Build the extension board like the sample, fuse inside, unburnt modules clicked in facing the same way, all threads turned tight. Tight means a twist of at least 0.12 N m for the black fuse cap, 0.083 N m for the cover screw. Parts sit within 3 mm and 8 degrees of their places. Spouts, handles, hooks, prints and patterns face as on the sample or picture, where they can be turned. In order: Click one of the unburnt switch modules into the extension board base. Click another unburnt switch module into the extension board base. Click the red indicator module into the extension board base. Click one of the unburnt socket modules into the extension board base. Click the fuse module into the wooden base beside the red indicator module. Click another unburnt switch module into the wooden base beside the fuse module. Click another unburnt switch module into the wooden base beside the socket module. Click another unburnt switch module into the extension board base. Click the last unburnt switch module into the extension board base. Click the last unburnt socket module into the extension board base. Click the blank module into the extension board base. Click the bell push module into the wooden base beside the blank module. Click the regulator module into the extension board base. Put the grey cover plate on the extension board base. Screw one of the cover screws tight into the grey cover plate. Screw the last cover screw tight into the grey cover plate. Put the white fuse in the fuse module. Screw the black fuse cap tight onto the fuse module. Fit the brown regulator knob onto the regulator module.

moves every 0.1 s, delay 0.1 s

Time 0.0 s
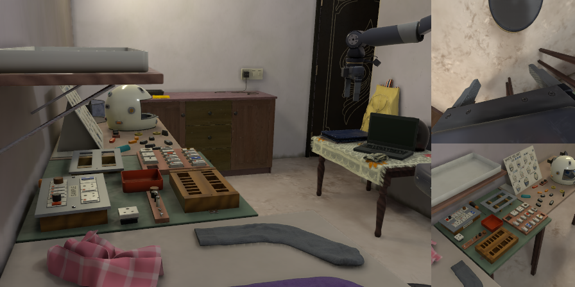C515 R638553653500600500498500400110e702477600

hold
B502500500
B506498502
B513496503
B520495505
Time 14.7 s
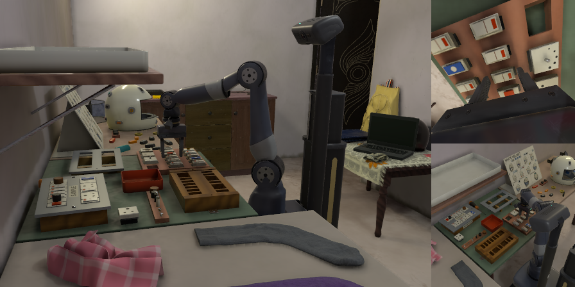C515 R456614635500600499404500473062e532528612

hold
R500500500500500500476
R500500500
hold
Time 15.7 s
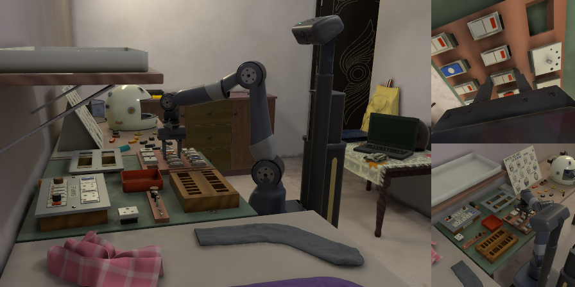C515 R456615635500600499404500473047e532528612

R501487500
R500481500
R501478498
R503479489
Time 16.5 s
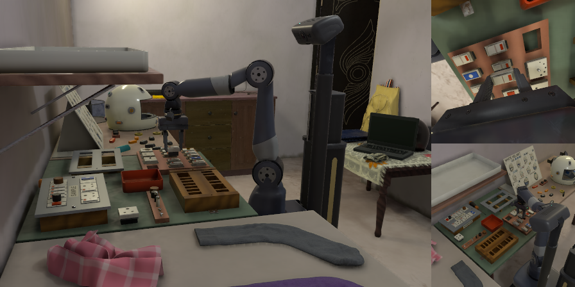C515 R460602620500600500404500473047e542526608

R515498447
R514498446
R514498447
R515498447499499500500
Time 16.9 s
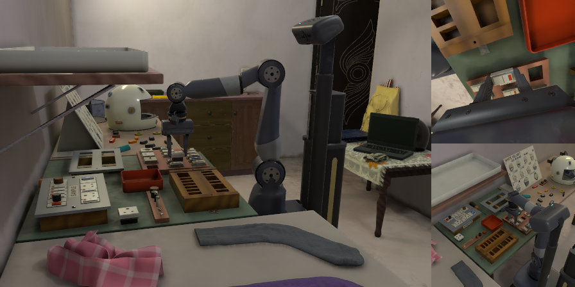C515 R467601597500600500404500473047e549526607

R515498446
R514498446
R513498449
R512499455
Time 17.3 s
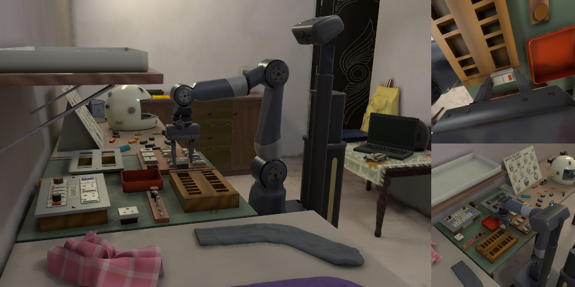C515 R473601574500600500404500472047e549526606

R510501464
R506503477
R503503488
R501502496
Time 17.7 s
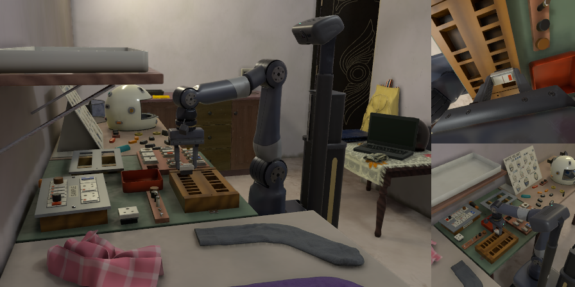C515 R476602563500600499404500472047e548526605

R500501499
hold
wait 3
R500503500501500500500
R499506499
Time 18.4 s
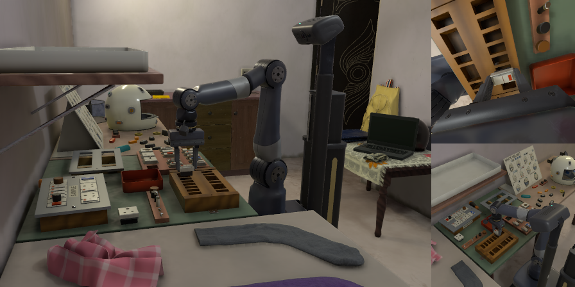C515 R476602562500600499404500472047e547526605

R499507499
R500507500
R500506501
R500505501
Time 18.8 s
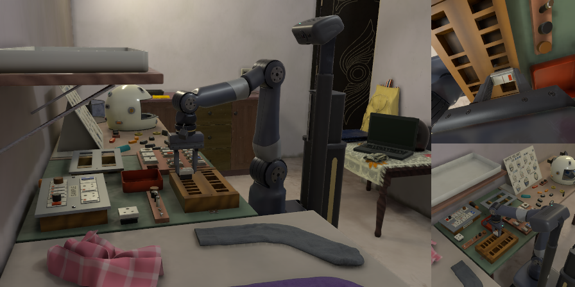C515 R476605562500600500404500472047e546526604

hold
hold
R500505501
R500510501
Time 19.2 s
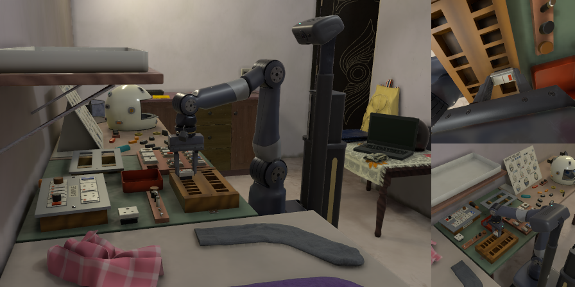C515 R476606562500600499404500472047e546526604

R500515501
R500518501
R501519501
R501522501
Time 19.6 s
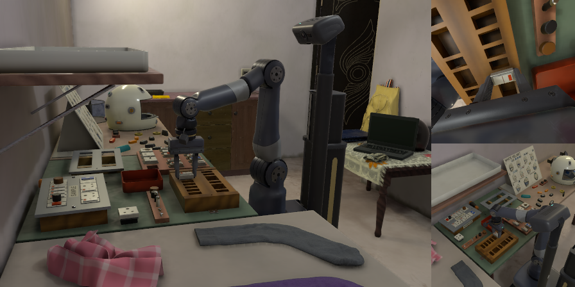C515 R476609562499600499404499472047e545526603

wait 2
R501515501
R501511501
R501507501
R501504501501500499515
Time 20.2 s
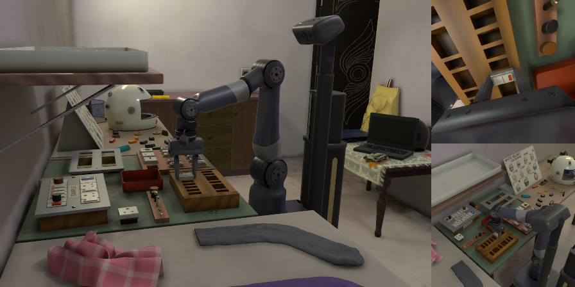C515 R476609562499600499404499472047e545526604

R501503501
hold
hold
hold
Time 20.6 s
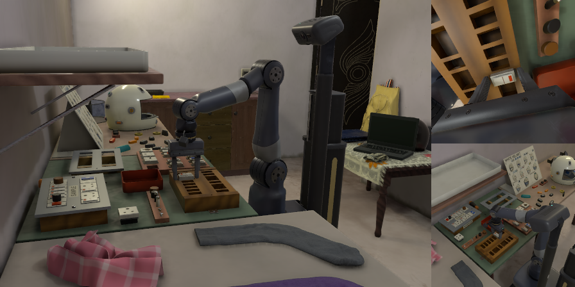C515 R476610562500600500404500472062e545526603

hold
R500495500
R500489501
R498486506
R496486514
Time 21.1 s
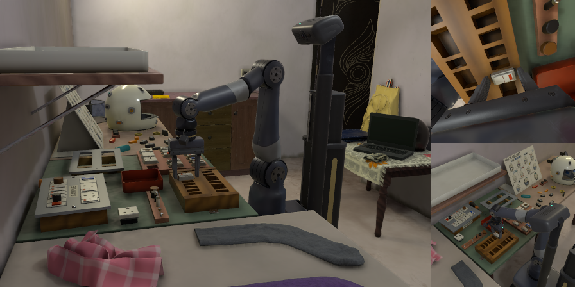C515 R476607562500600500404500472062e546526604

R494491526
R491497537
R489502544
R488504547
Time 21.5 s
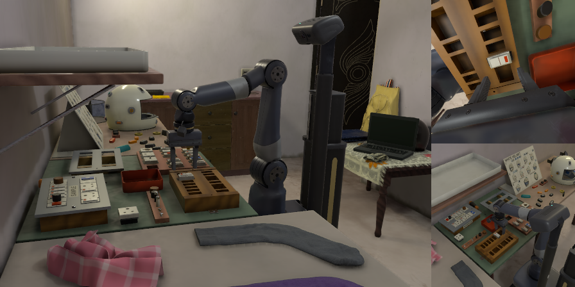C515 R473604574500600500404500472062e549526606

R488505549
R488506549
R488506548
R488505546
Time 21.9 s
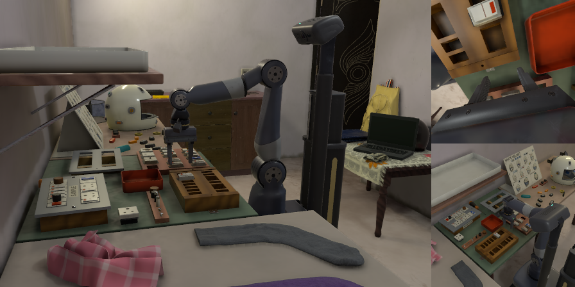C515 R467606595500600499404500472062e548526606

R490505539
R493505530
R495505519
R497504511
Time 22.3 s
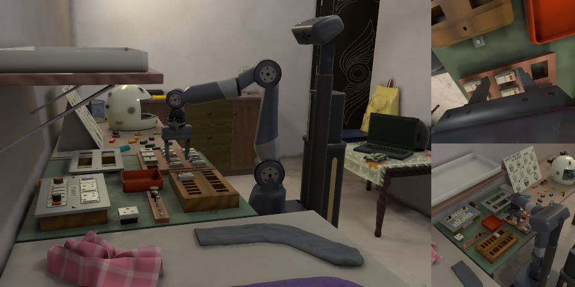C515 R463609610500600499404500472062e544526607

hold
R500501501
hold
hold
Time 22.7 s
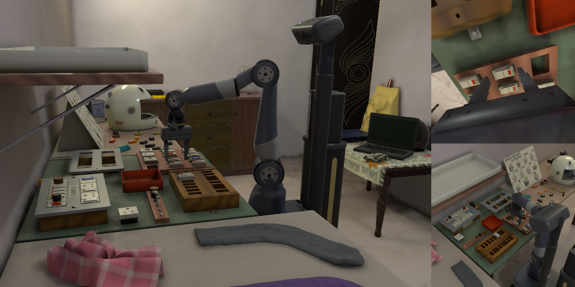C515 R463610612500600500404500472062e543526607

hold
R500503500
R500506499500501499500
R500509499
R500510500
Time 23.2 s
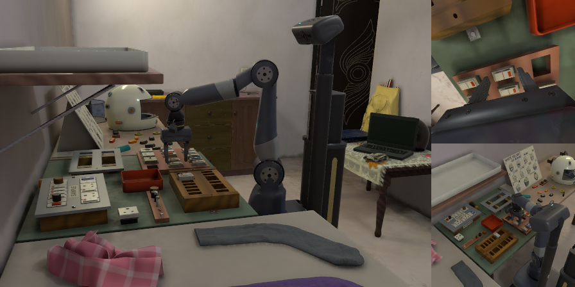C515 R463612612501600500404501473062e542526607

R500508500
R500505500
hold
hold
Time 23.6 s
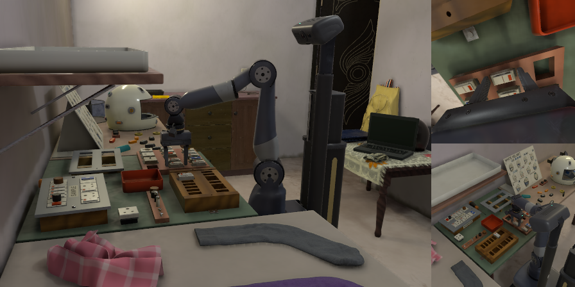C515 R463615612501600500404501473062e541526607

R500500501499500500476
hold
hold
hold
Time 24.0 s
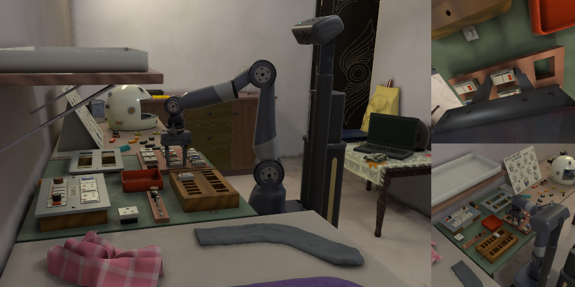C515 R463615612501600499404500473048e541526607

hold
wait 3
R500494500
R500487500
R500481500
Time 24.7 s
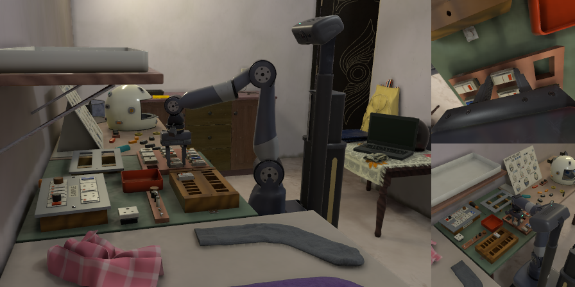C515 R463613612501600499404500473047e542526607

R501477498
R506477490
R512481480
R519486467
